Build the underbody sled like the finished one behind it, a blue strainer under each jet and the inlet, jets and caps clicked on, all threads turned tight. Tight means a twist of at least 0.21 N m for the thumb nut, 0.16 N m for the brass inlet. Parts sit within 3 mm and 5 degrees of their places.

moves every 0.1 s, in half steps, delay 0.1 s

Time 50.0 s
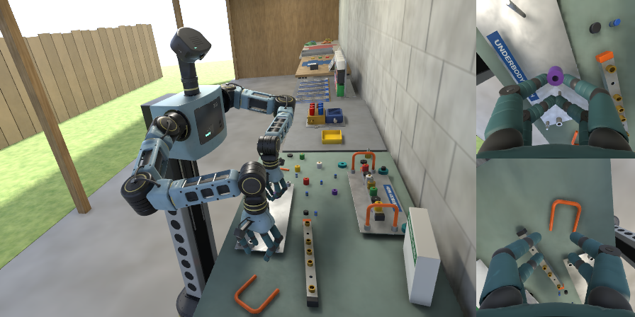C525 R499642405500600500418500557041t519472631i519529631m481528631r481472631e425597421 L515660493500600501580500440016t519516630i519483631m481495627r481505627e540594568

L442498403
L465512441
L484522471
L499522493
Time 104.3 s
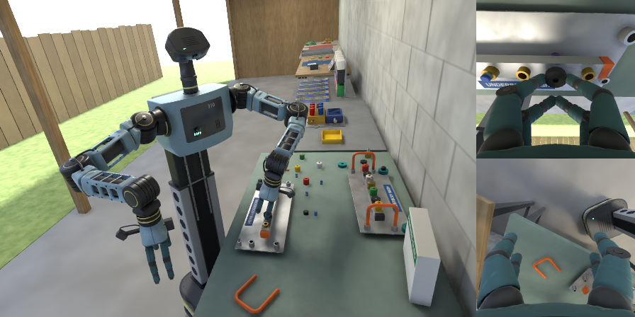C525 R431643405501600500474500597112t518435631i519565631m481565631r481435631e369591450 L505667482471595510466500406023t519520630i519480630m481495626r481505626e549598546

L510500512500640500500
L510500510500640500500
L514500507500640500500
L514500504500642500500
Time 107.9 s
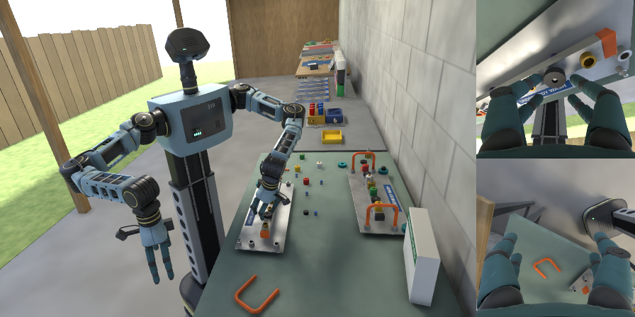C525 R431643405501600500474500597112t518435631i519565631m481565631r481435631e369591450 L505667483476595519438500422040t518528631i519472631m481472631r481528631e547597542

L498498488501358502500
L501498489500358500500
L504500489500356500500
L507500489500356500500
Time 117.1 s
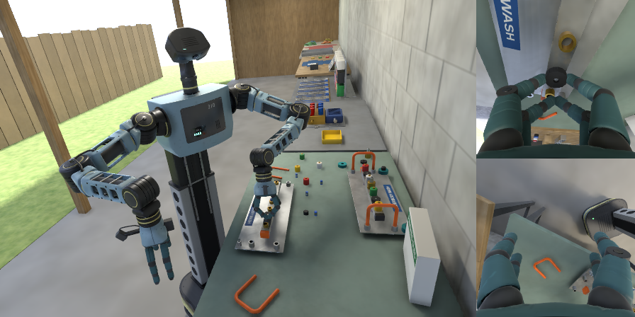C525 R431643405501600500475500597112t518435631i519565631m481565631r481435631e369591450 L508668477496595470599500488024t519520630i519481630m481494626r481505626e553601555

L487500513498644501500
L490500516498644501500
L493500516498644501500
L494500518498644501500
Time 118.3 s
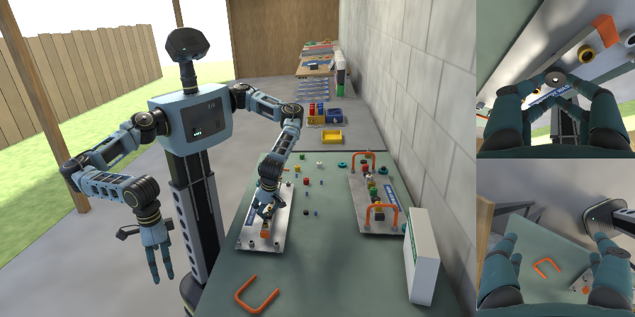C525 R431643405501600500474500597112t518435631i519565631m481565631r481435631e369591450 L507668484486595528411500455023t519519630i519480631m481494626r481505626e543596538

L514500501498644501500
L514500499498644501500
L513500494498644501500
L511500491499644498500
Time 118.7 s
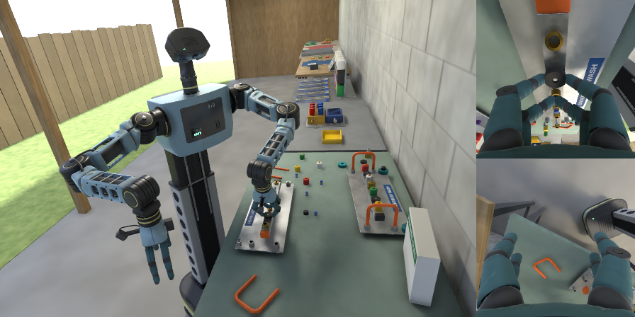C525 R431643405501600500474500597112t518435631i519565631m481565631r481435631e369591450 L510668485511595529407500538023t519519630i519480631m481494626r481505626e539593533

L508500488499644498500t500482493i501531485
L506500488500646500500i501530485
L501500486500646500500i501531485
L499500486500642500500i501531484
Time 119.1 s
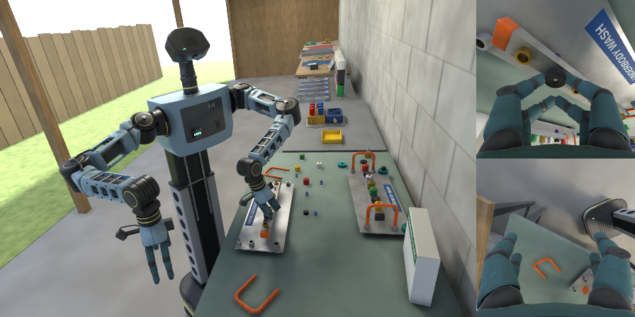C525 R431643405501600500474500597112t518435631i519565631m481565631r481435631e369591450 L512668482530595510468500595023t519519630i519480631m481494626r481505626e540588533

L496500488498622501500i501531484
L494500492498598501500t500486495i501524490m500511495r500490495
L495500497500560500500t500495499i500508498m500504499r500496499
Lt500501500i500499500m500499500r500501500
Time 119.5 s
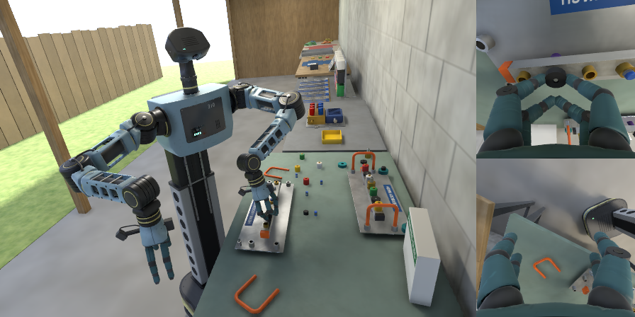C525 R431643405501600500474500597112t518435631i519565631m481565631r481435631e369591450 L512668479528595487541500591024t519520630i519480631m481494626r481505626e545583537

L497500503500508500500t500503500i500497500m500497500r500503500
L500500503500498500500t500504500i500495500m500495500r500505500
L502498506498474501500t500508500i500492500m500486503r500515503
L504498507498446501500i500495500m500484503r500516504
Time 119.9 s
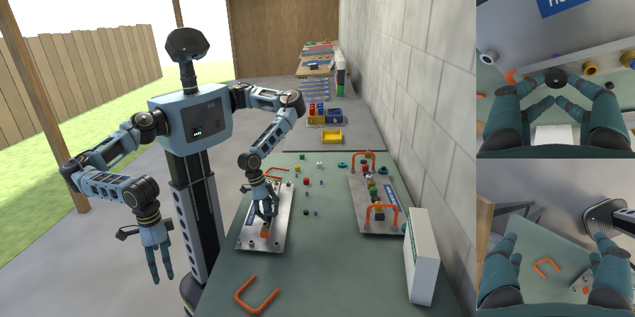C525 R431643405501600500475500597112t518435631i519565631m481565631r481435631e369591450 L512668479527595484552500585031t519524631i519477631m481491627r481508626e545582537

L503498513500408500500t500502500m500486503r500514503
L503498516500382500500m500491502r500509502
L498498517500364500500r500506501
L497498518500358500500m500497501
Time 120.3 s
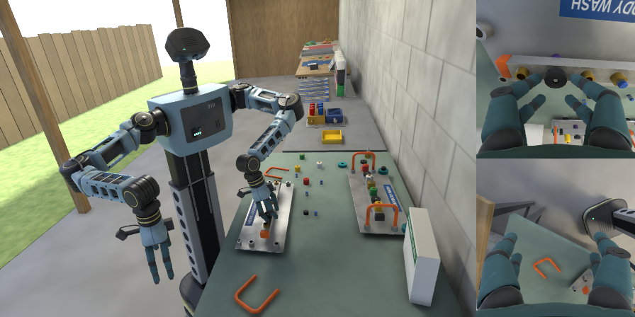C525 R431643405501600500474500597112t518435631i519565631m481565631r481435631e369591450 L512668480531595497509500600040t519529631i519472631m481475630r481524630e543585535

L492500519500358500500
L491500518500358500500
L487500513500358500500
L486498509500358500500
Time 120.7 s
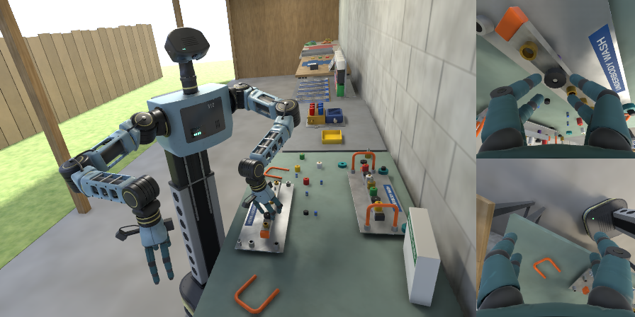C525 R431643405501600500474500597112t518435631i519565631m481565631r481435631e369591450 L511668484522595521431500573040t519528631i519472631m481472631r481527631e539591533

L485498507500358500500
L485498504500358500500
L486500501500358500500
L486500499500358500500e530514537
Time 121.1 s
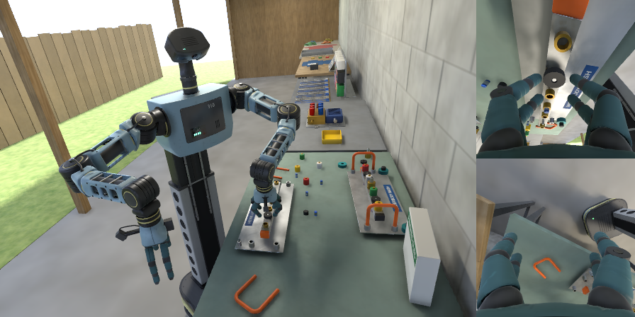C525 R431643405501600500474500597112t518435631i519565631m481565631r481435631e369591450 L508668485498595530400500496040t519528631i519472631m481472631r481528631e541595535

L488500494500358500500e534508542
L488498492500356500500
L491498489501356502500
L494498489501356502500
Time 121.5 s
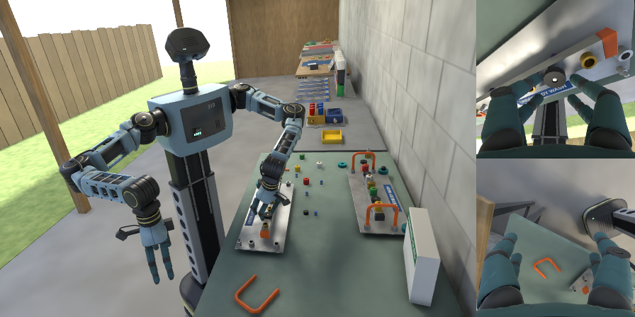C525 R431643405501600500474500597112t518435631i519565631m481565631r481435631e369591450 L505668483476595519437500422040t519528631i519472631m481472631r481528631e547597542

L500498487500358500500
L501500489500358500500
L504500489498358501500
L507500489500356503500
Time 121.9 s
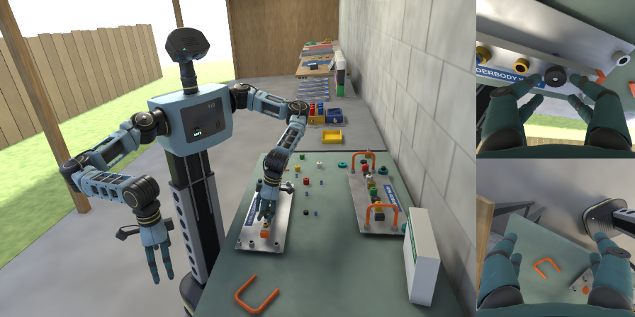C525 R431643405501600500474500597112t518435631i519565631m481565631r481435631e369591450 L505668480471595495518500402040t519528631i519472631m481472631r481528631e552598551

L508498491500356503500
L511498494500356503500
L513498497500356500500
L516498497500360500500e486522486
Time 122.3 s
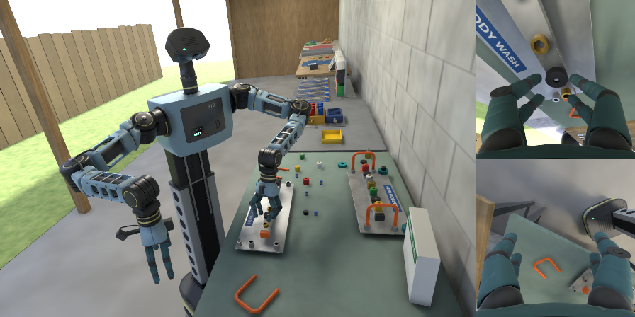C525 R431643405501600500474500597112t518435631i519565631m481565631r481435631e369591450 L506668478484595474586500449040t519528631i519472631m481472631r481528631e554599556

L513500500500378500500e482520478
L511500501498402501500t500495500i500506500m500506500r500495500
L507500505498440501500t500489500i500512500m500512500r500489500
L504498505500470500500t500489500i500512500m500512500r500489500
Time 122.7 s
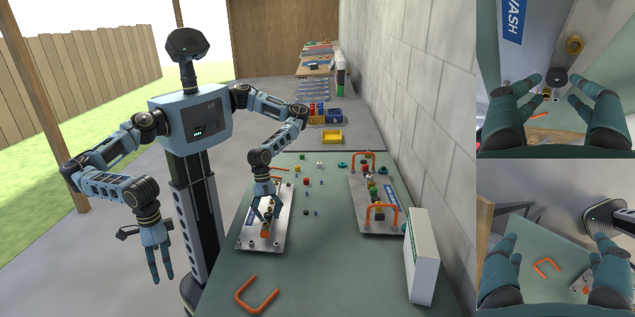C525 R431643405501600500474500597112t518435631i519565631m481565631r481435631e369591450 L509668477506595470598500521038t519527631i519473631m481473631r481527631e552602553

Lt500499500i500501500m500502499r500499500
Lt500495497i500509496m500508496r500493497
Lt500487494i500521490m500518491r500482492
Lt500481492i500528486m500524487r500475487
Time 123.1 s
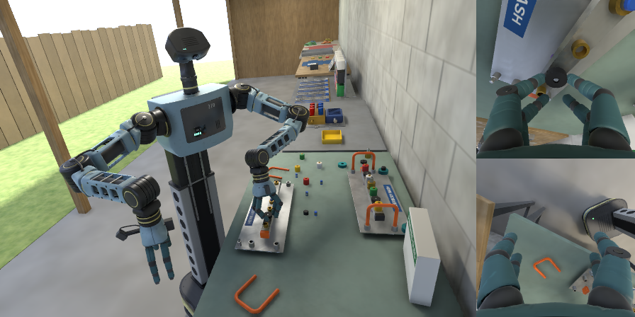C525 R431643405501600500474500597112t518435631i519565631m481565631r481435631e369591450 L510668477510595471594500534027t518522631i519479631m481483630r481518630e551603552

L500498503t500482493i500526488m500517491r500482491
L500498503499504498500t500479493i500528487m500513494r500486494
L497498503499526498500r500487494
L494498502500554500500
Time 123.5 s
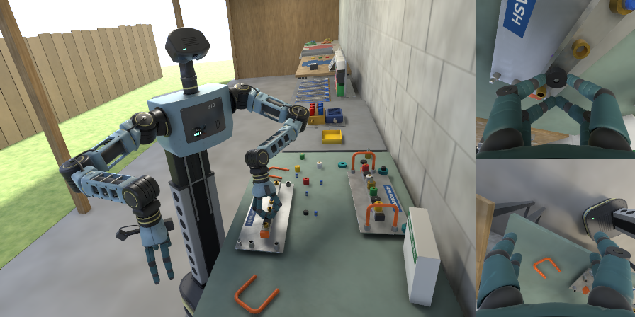C525 R431643405501600500474500597112t518435631i519565631m481565631r481435631e369591450 L510668477510595471594500533024t518521630i519481630m481495625r481506625e551603552

L490500503500592500500
L485500504500618500500e518472516
L485500507498636501500
L485500510498640501500
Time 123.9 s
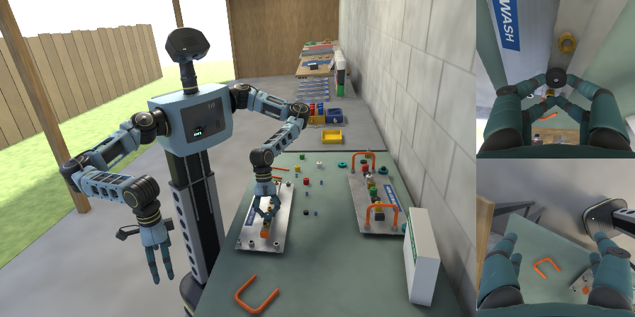C525 R431643405501600500474500597112t518435631i519565631m481565631r481435631e369591450 L508668477497595470599500488024t518521630i519481630m481495626r481506626e554600555

L487500513498642501500
L489500514500644500500
L491500515500644500500
L494500518500644500500
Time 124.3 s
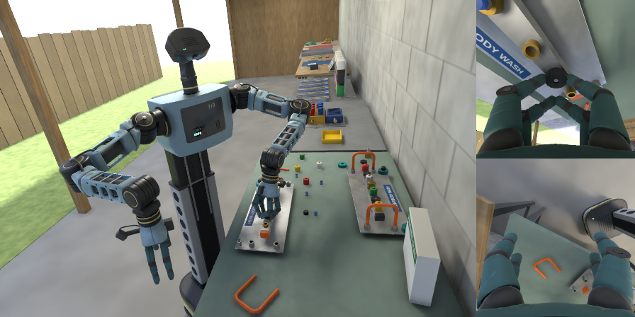C525 R431643405501600500474500597112t518435631i519565631m481565631r481435631e369591450 L505668479475595483557500418023t518520630i519481630m481495626r481506626e554597554

L498500517498644501500
L501500517498644501500
L504500517498644501500
L507500515498644501500
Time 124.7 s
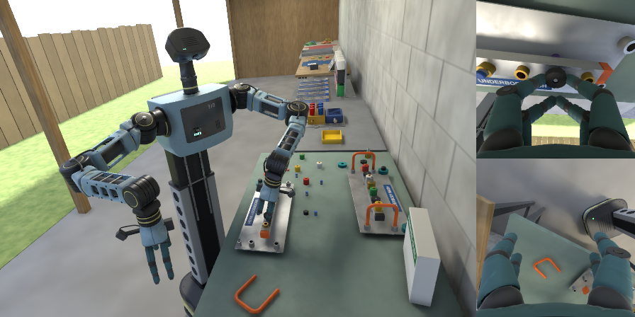C525 R431643405501600500474500597112t518435631i519565631m481565631r481435631e369591450 L505668482470595508476500403023t518520630i519480631m481495626r481506626e550597546

L509500514499644498500
L512500511499644498500
L515500509499644498500
L515500506500646500500
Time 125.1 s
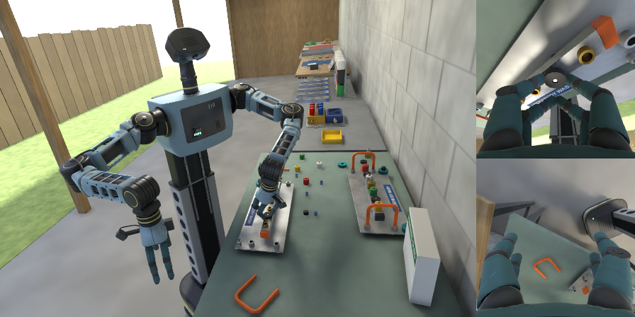C525 R431643405501600500474500597112t518435631i519565631m481565631r481435631e369591450 L507668484486595527411500455023t519519630i519479631m481495626r481506626e543596538

L514500501500646500500
L514500499499646498500
L513500494499644498500t500483493i500531486m500513493
L511500491499644498500
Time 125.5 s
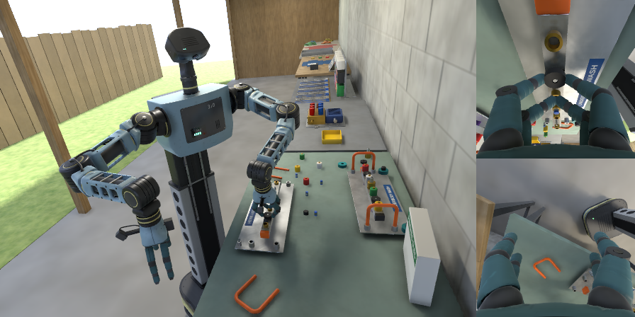C525 R431643405501600500474500597112t518435631i519565631m481565631r481435631e369591450 L510668485511595529407500538023t518519630i519479631m481495626r481506626e539593533

L510500490500644500500
L507500486500646500500
L501500486500646500500
L499500486500642500500
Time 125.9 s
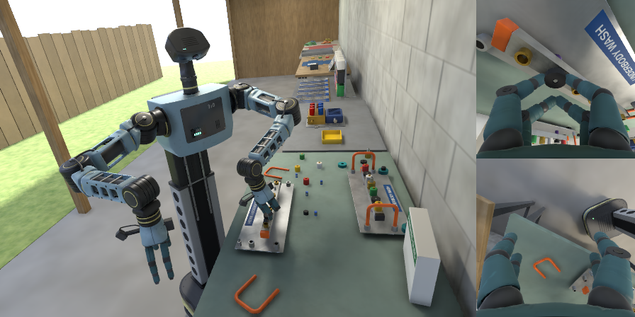C525 R431643405501600500474500597112t518435631i519565631m481565631r481435631e369591450 L512668482529595510468500595023t519520630i519480631m481495626r481506626e540588533

L497500490500622500500
L496500493500598500500t500486495i500523490m500510495r500490495
L495500497498560501500t500495498i500508497m500503498r500496498
Lt500501500i500499500m500499500r500501500
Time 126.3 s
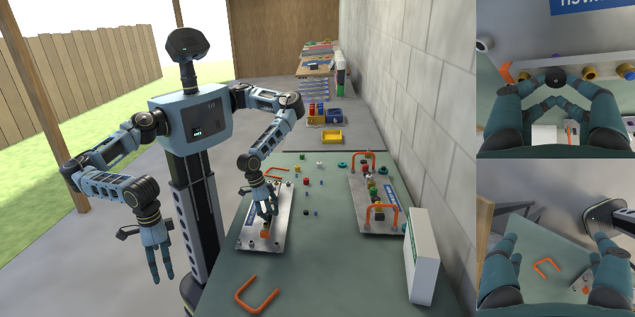C525 R431643405501600500474500597112t518435631i519565631m481565631r481435631e369591450 L512668479528595487541500591024t519520630i519480631m481495626r481506626e544583536

Lt500503500i500497500m500497500r500503500
L500498503500498500500t500504500i500495500m500496500r500505500
L501498504499474498500t500508500i500492500m500485503r500514503
L504496507499446498500i500495500m500483504r500516503
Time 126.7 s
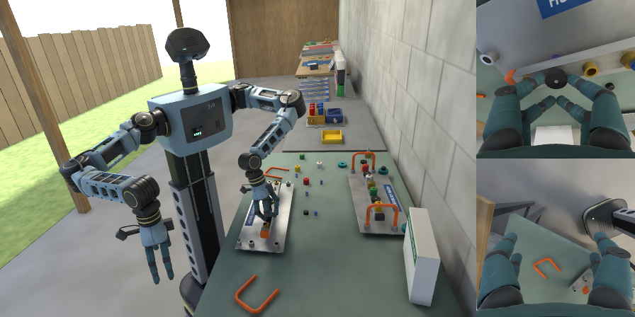C525 R431643405501600500475500597112t518435631i519565631m481565631r481435631e369591450 L512668479526595484552500585030t518524630i519477631m481492626r481509627e545582537

L504498512500408500500t500502500m500485503r500514503
L503498516500382500500t500499501m500491502r500509502
L500500518500364500500m500495501
L497498518500360500500m500497501
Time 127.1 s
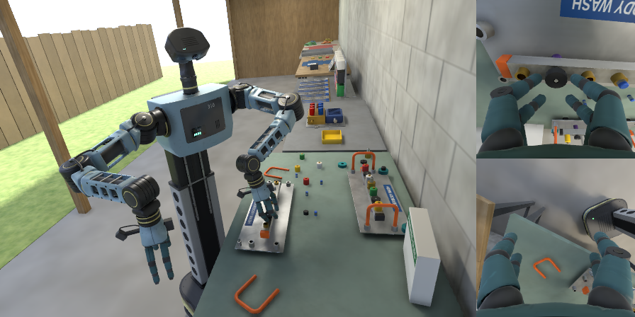C525 R431643405501600500475500597112t518435631i519565631m481565631r481435631e369591450 L512668480530595497509500600040t518529631i519472631m481476630r481525630e543585535

L494500518500358500500m500498501
L491498518500358500500
L487500513500358500500r500501500
L486498511500358500500
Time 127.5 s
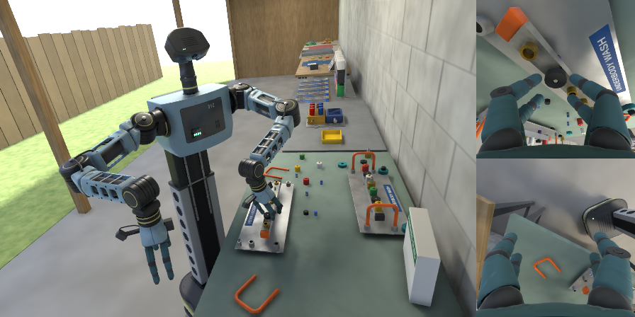C525 R431643405501600500474500597112t518435631i519565631m481565631r481435631e369591450 L511668483522595521431500573040t518528631i519472631m481472631r481527631e539591533

L485500507500358500500
L485498504500358500500
L486500501500358500500e524516529
L486500499500358500500e529510533
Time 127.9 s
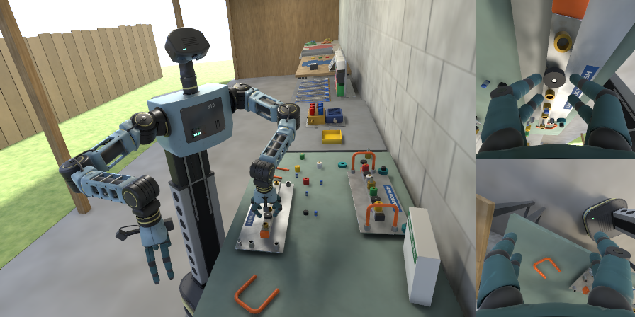C525 R431643405501600500474500597112t518435631i519565631m481565631r481435631e369591450 L508668485499595530400500496040t518528631i519472631m481472631r481528631e541595535

L488500494500356500500
L490498490500356500500
L491498489501356502500
L494498489501358502500
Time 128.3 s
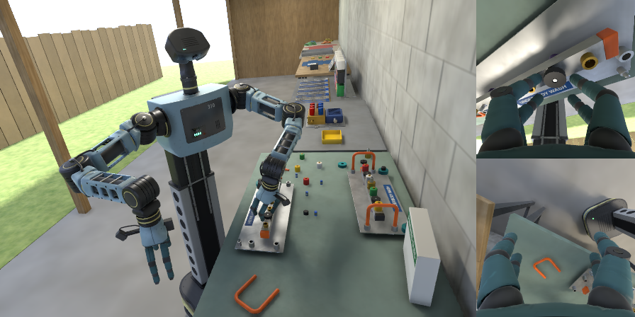C525 R431643405501600500474500597112t518435631i519565631m481565631r481435631e369591450 L505668483477595519437500422040t518528631i519472631m481472631r481528631e547596542

L498500488501358502500
L503498487500358500500
L506498488498358501500
L507498489498356501500
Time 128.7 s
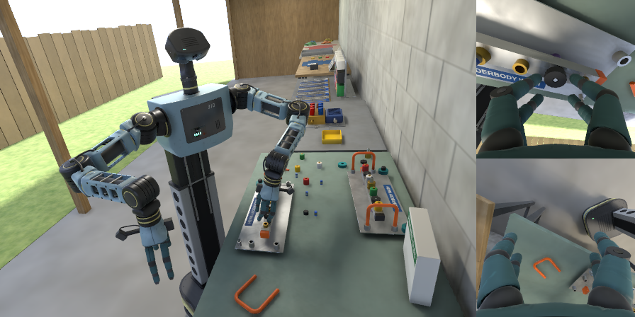C525 R431643405501600500474500597112t518435631i519565631m481565631r481435631e369591450 L505668480470595495518500402040t518528631i519472631m481472631r481528631e552597551

L508500491498356501500
L511500494500356503500
L513498497500358503500
L514498499498360501500
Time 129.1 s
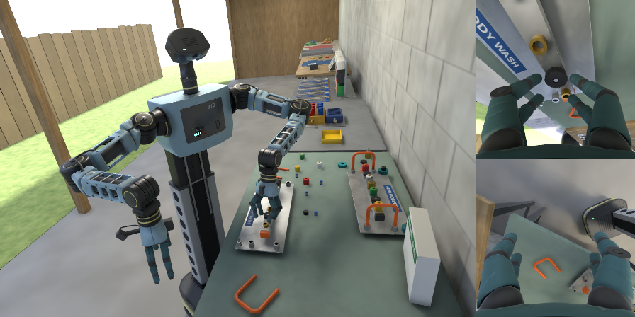C525 R431643405501600500474500597112t518435631i519565631m481565631r481435631e369591450 L506668477485595474586500449040t518528631i519472631m481472631r481528631e555598555

L513498500500378500500e482520478
L510500502500402500500t500493500i500506500m500506500r500495500
L507500502500438500500t500487500i500512500m500512500r500489500
Lt500488500m500512500r500489500
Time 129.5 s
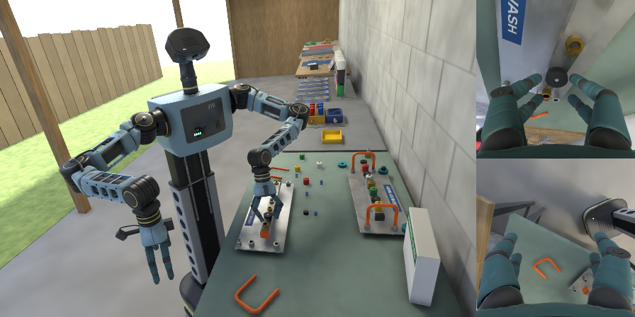C525 R431643405501600500474500597112t518435631i519565631m481565631r481435631e369591450 L509668477506595470598500520037t518526631i519473631m481473631r481527631e552602553

L501498504t500500499i500505500m500506500r500490500
Li500499500m500505500r500496501
Lt500492498i500507498m500505498r500497499
Lt500483495i500518493m500516493r500487494
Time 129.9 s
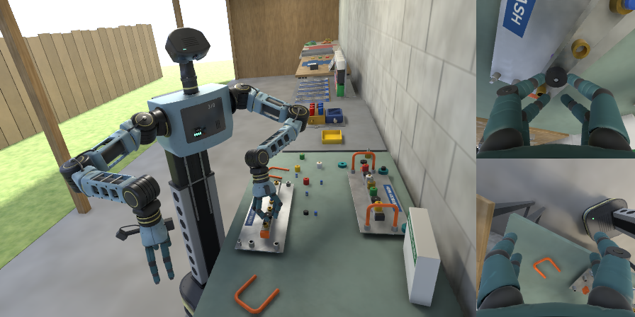C525 R431643405501600500474500597112t518435631i519565631m481565631r481435631e369591450 L510668477510595471594500533028t518523632i519479632m481484631r481516631e551603552

Lt500476491i500528487m500525487r500477487
L497500503500504500500t500473488i500534482m500526484r500474484
L494500502500526500500t500473488i500536481m500521487r500478487
L491500502500554500500i500536480m500521486r500479487
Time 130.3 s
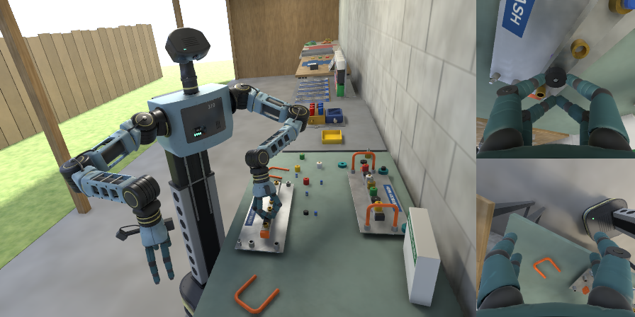C525 R431643405501600500474500597112t518435631i519565631m481565631r481435631e369591450 L510668477510595471595500533024t518520631i519480631m481496626r481507627e551603552

L487500503500590500500
L485500504500618500500e517476517
L482500507498634501500e513472510
L485500510498640501500
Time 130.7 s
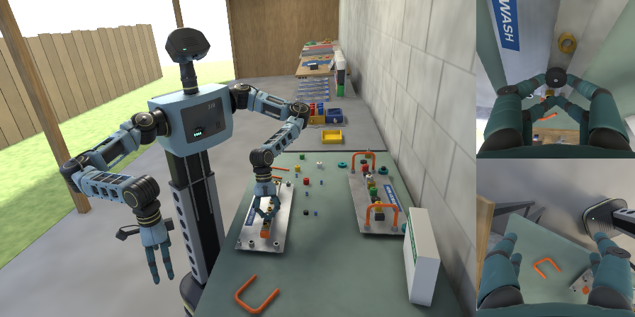C525 R431643405501600500474500597112t518435631i519565631m481565631r481435631e369591450 L508668477497595470599499489023t518520631i519480631m481496626r481506627e553600555

L486500511498640501500
L489500514498642501500
L490500516500642500500
L494500518500642500500
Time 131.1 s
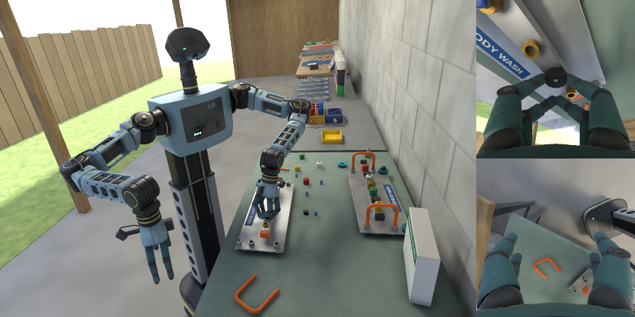C525 R431643405501600500475500597112t518435631i519565631m481565631r481435631e369591450 L505668478475595482558500419023t518520631i519480631m481496626r481506627e554597554

L497500518500642500500
L501500517498642501500
L504500517500642500500
L505500516500642500500
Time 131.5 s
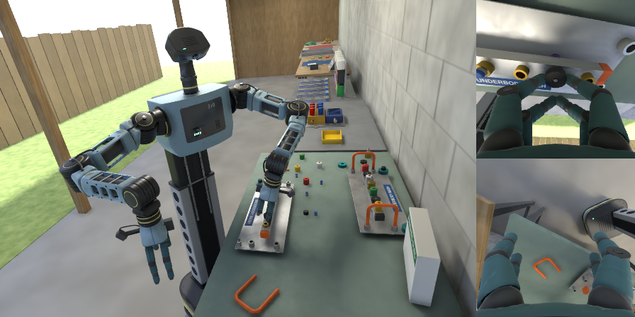C525 R431643405501600500474500597112t518435631i519565631m481565631r481435631e369591450 L505668482470595507477500403023t518519631i519480631m481496626r481506627e550597547

L510500515500642500500
L512500511500642500500
L515500509500644500500
L515498506500644500500
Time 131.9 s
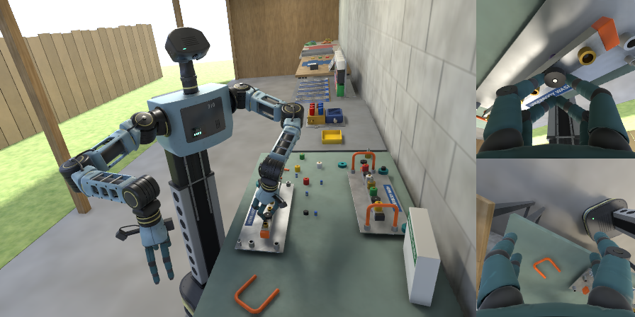C525 R431643405501600500474500597112t518435631i519565631m481565631r481435631e369591450 L506668484485595527412500452023t518518631i519479631m481496626r481506627e543595538

L515500503500644500500
L514500499499638498500
L513498497499622498500
L509498495499598498500
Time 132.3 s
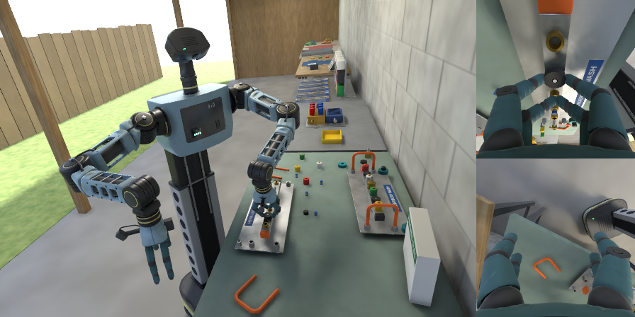C525 R431643405501600500474500597112t518435631i519565631m481565631r481435631e369591450 L510669485510595529406499534023t518518631i519479631m481496626r481506627e539593533

L505498496500560500500
L502498499500530500500
Lt500476489i500538479
hold
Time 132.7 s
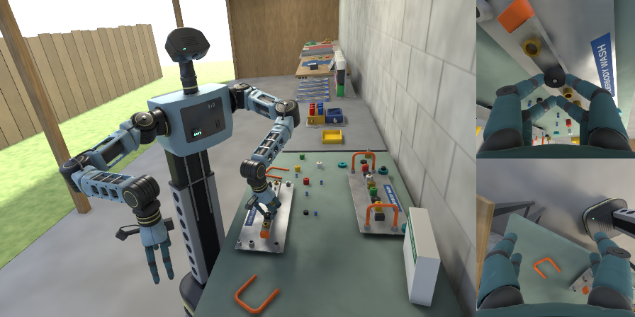C525 R431643405501600500474500597112t518435631i519565631m481565631r481435631e369591450 L511668484521595522429500571023t519518631i519479631m481496626r481506627e539590532

hold
L502500499499526498500
L502500496499552498500
L503498495499572498500
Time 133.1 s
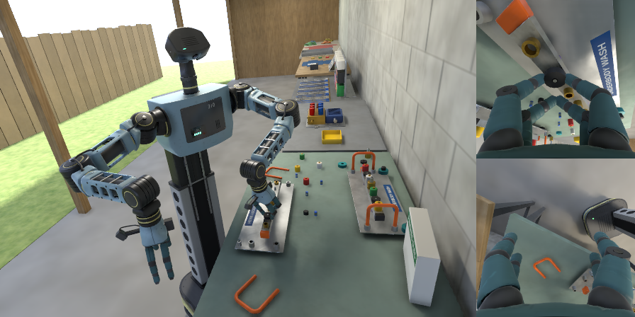C525 R431643405501600500474500597112t518435631i519565631m481565631r481435631e369591450 L511668484522595521432500573023t519518631i519479631m481496626r481506627e539590532

L502498493500574500500
L501498494500554500500
hold
hold
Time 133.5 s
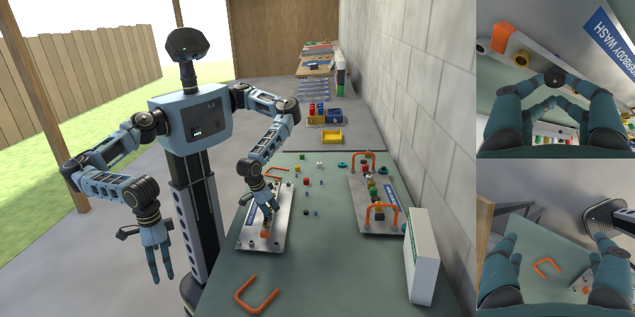C525 R431643405501600500474500597112t518435631i519565631m481565631r481435631e369591450 L512668482529595511465500594023t519518631i519479631m481496626r481506627e540588533

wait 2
Lt499487496i500521492m500511494r500489494
Lt500499500i500499500m500499500r500499500
Lt500502500i500498500m500498500r500502500
Lt500504500i500496500m500496500r500504500
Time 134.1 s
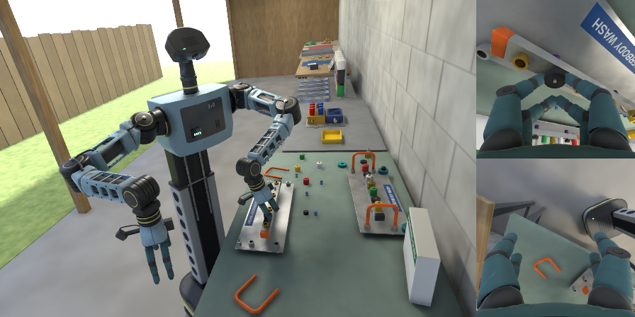C525 R431643405501600500474500597112t518435631i519565631m481565631r481435631e369591450 L512668482529595510469499595024t519519631i519478631m481495627r481507627e540587533

Lt500509500i500491500m500485502r500513502
L503498503t499510500i500493500m500483503r500515503
L503484503t499505500i500498500m500484503r500514503
L505468509497498500500i500500499m500489502r500511502
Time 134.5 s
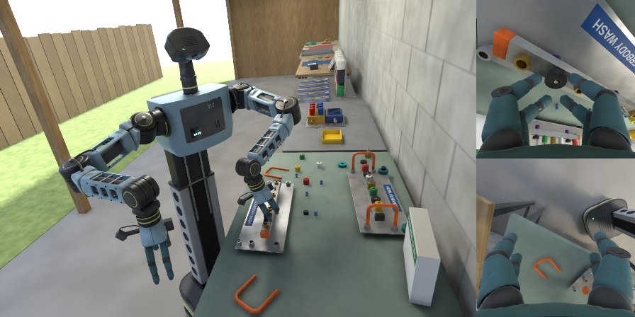C525 R431643405501600500475500597112t518435631i519565631m481565631r481435631e369591450 L512668482530595510470500595040t519528631i519471631m481483629r481517629e540587533

L524452529493484501500m500493501
L548450556487466500500
L575466586483444501500m500497501
L594488606478430502500i500500501
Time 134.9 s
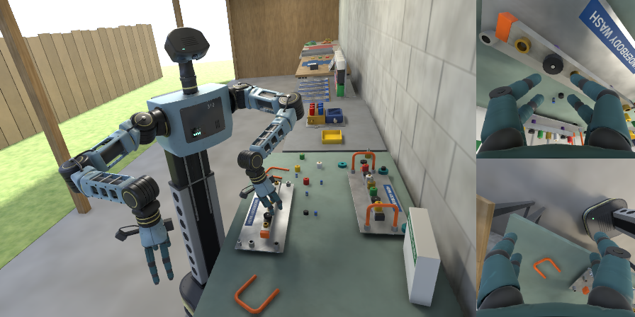C525 R431643405501600500474500597112t518435631i519565631m481565631r481435631e369591450 L515662485529595508462503593042t519529631i519471631m481473630r481527631e545583537

L605504619477422503500
L606512623478418502500r500501500
L606512623480416504500
L606512623481416502500
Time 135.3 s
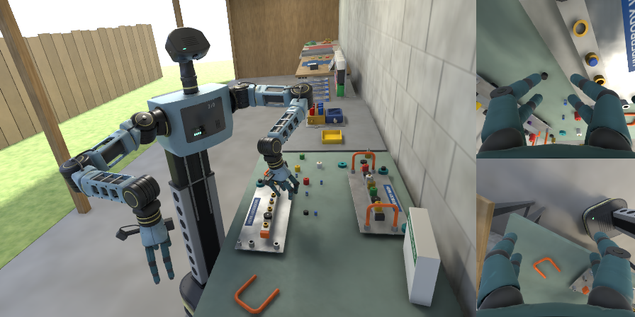C525 R431643405501600500474500597112t518435631i519565631m481565631r481435631e369591450 L532661504524597506427513567042t519529631i519471631m481471631r481528631e559582561

L606512623481416502500e513500665
L607514625483418504500e495496662
L606514623483418504500
L606512623485418504500
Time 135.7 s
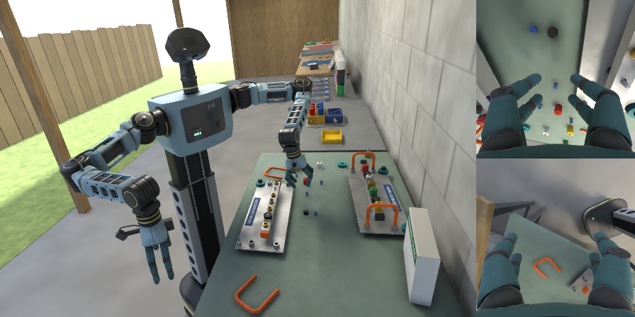C525 R431643405501600500474500597112t518435631i519565631m481565631r481435631e369591450 L551663524518598505404517522042t519529631i519471632m481471631r481529631e563582590

L604512621487416503500
L606512620488416504500
L606512620488418504500
L606512620488418504500
